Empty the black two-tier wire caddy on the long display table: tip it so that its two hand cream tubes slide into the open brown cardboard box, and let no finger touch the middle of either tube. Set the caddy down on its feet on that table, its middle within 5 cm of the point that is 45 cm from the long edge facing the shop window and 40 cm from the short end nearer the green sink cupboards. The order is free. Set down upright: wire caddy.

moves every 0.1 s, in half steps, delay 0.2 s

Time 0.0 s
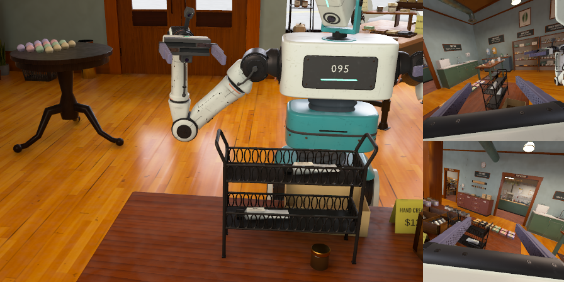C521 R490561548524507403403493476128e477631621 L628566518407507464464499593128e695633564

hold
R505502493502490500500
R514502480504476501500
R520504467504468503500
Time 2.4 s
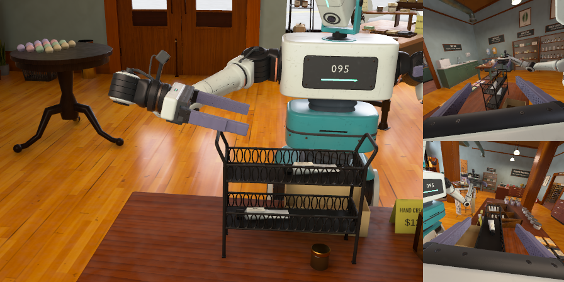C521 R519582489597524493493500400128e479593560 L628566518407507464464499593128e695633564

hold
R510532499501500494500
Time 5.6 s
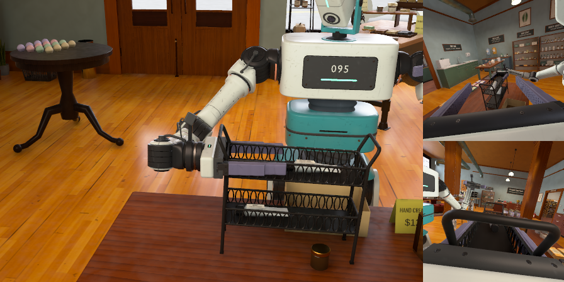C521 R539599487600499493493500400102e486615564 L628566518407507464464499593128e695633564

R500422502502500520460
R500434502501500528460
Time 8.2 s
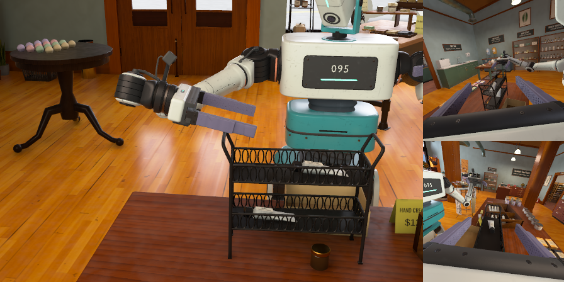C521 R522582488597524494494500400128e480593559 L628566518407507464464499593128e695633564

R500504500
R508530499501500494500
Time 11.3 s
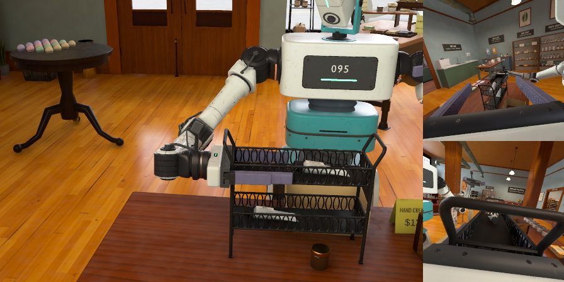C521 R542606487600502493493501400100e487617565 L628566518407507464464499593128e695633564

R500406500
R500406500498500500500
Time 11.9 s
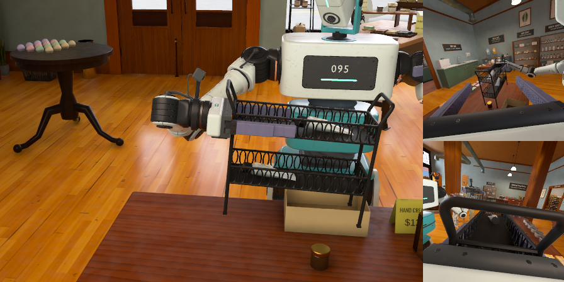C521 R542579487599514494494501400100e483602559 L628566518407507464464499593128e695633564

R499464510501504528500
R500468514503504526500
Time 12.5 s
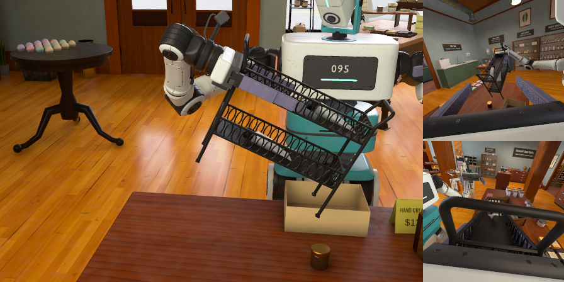C521 R543569492589545490486506401100e480586557 L628566518407507464464499593128e695633564

hold
hold
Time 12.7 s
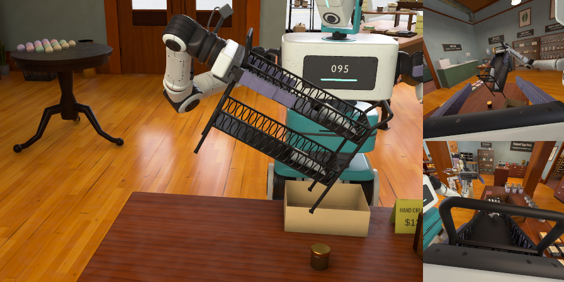C521 R543568493588546490485507401100e480586557 L628566518407507464464499593128e695633564

hold
hold
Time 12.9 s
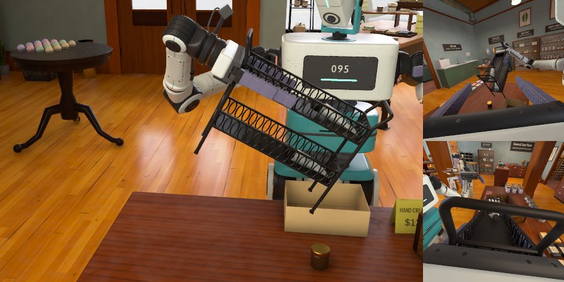C521 R543569493589545490485507401100e480586557 L628566518407507464464499593128e695633564

R502494502
hold
hold
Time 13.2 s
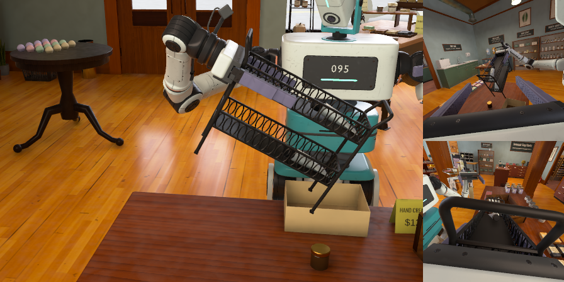C521 R543568493589545490485507401100e480586557 L628566518407507464464499593128e695633564

hold
R502494516514508496500
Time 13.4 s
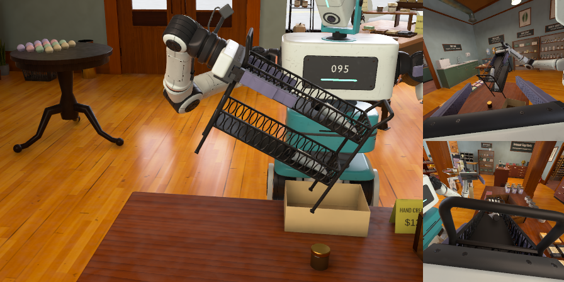C521 R543568493589545490485507401100e480586557 L628566518407507464464499593128e695633564

R506492530526518495500
R506494533529520492500
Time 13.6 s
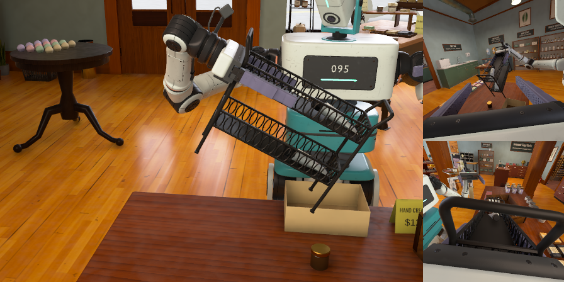C521 R543568494589545489483511402100e479586558 L628566518407507464464499593128e695633564

R504500530529520488500
R503506528528518484500
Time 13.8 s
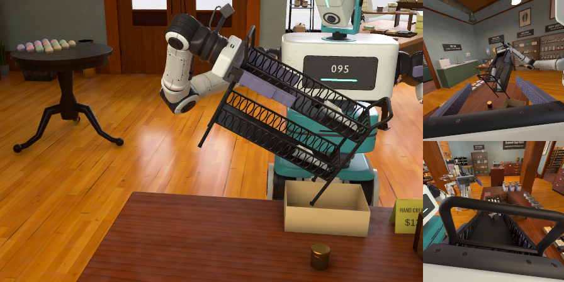C521 R544568498589544487475522406100e476588562 L628566518407507464464499593128e695633564

R504512530528516482500
R504516532528516480500
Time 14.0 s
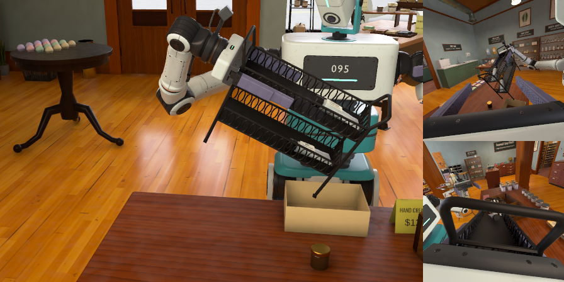C521 R545568500590542485470531410100e474590564 L628566518407507464464499593128e695633564

R502522532526514479500
R500528532526512479500
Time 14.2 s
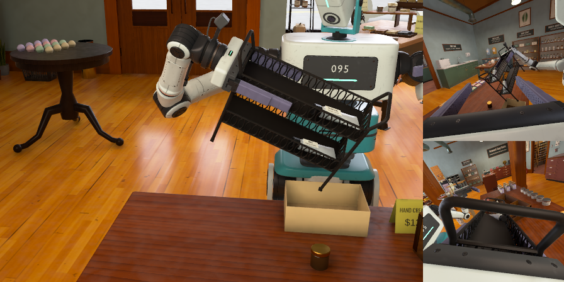C521 R546571504592535482466545417100e469595572 L628566518407507464464499593128e695633564

R500532532526512479500
R502538530525512477500e482536567
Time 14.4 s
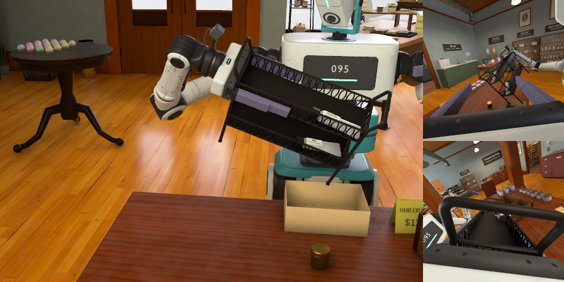C521 R546574507593529480466556424100e466599579 L628566518407507464464499593128e695633564

R502542530525510475500
R502546530527508474500
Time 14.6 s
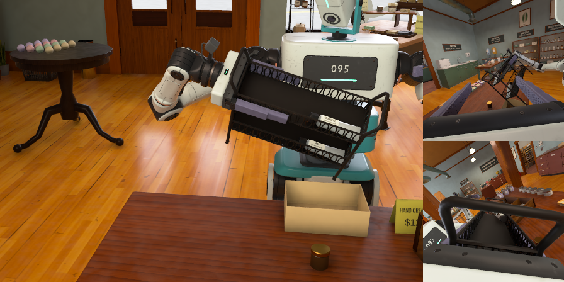C521 R546578510594525477467563429100e465601583 L628566518407507464464499593128e695633564

R502552530527508474500
R502560530527506474500
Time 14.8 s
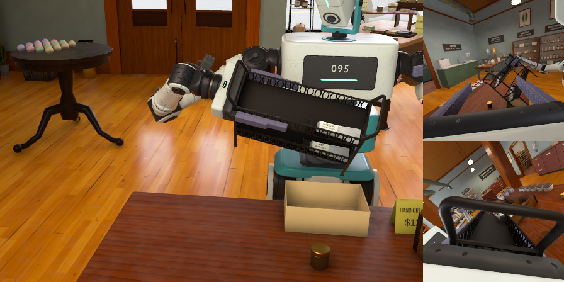C521 R546584514596516475472574439100e463606596 L628566518407507464464499593128e695633564

R502566530527504474500
R503570528527504472500
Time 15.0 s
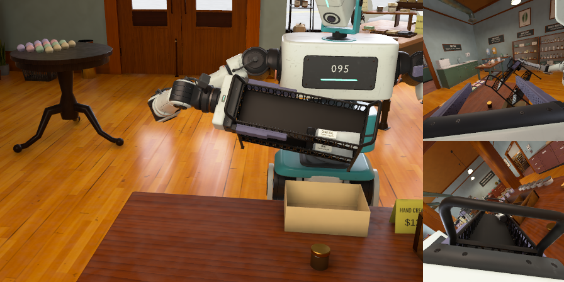C521 R546589516596510473476580446100e462608600 L628566518407507464464499593128e695633564

R505572526527504472500
R505570524529502474500
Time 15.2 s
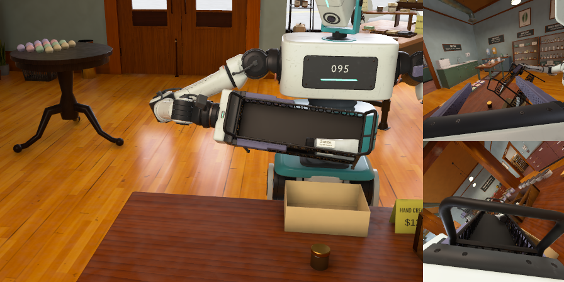C521 R547600520596502471485589456100e463612611 L628566518407507464464499593128e695633564

R505566522529500476500
R504558518531498476500
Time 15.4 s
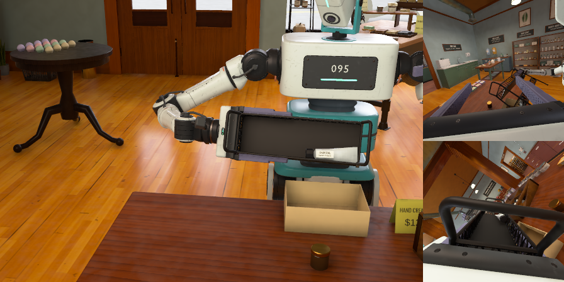C521 R547608522595496469493594466100e465616616 L628566518407507464464499593128e695633564

R504550514533498478500
R503538510534498482500
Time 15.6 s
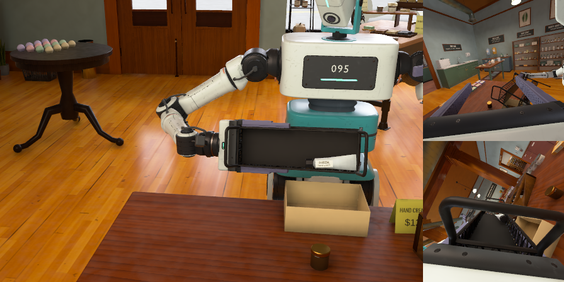C521 R548615525595491469502597477100e468620619 L628566518407507464464499593128e695633564

R503528506534496484500
R502516502536496483500
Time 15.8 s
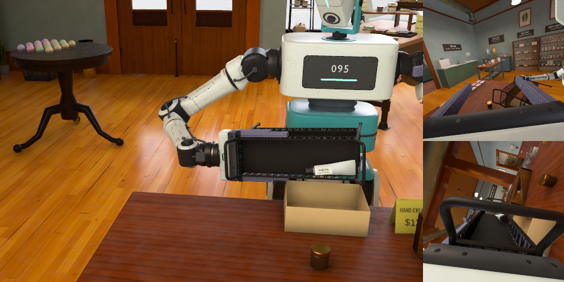C521 R548619525594489469507599486100e468621620 L628566518407507464464499593128e695633564

R500508500536496485500
R500498502535496488500
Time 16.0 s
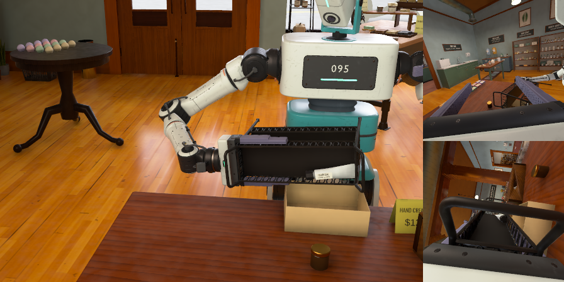C521 R548622526594488468514599503100e468621620 L628566518407507464464499593128e695633564

R500494500535494488500
R502490500534494486500
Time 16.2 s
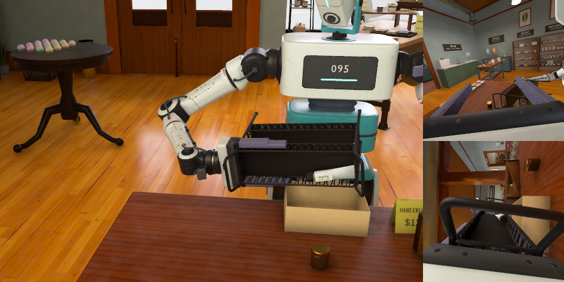C521 R548623526594489468517597516100e467619620 L628566518407507464464499593128e695633564

R502486502536496483500
R500482502536496485500
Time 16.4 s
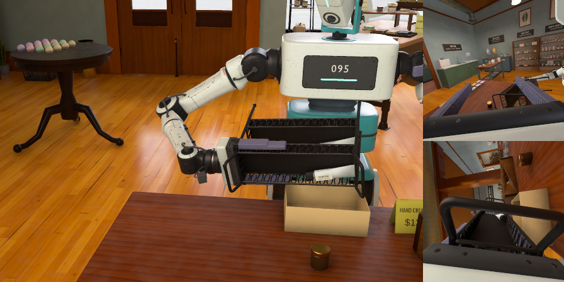C521 R548622526594488469521593529100e466617619 L628566518407507464464499593128e695633564

R500482502533496488500
R500488500519498492500
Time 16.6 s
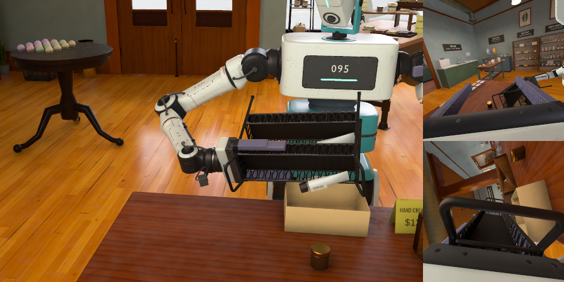C521 R548621526594488468525589539100e465616619 L628566518407507464464499593128e695633564

R500494500505498495500
R500496500
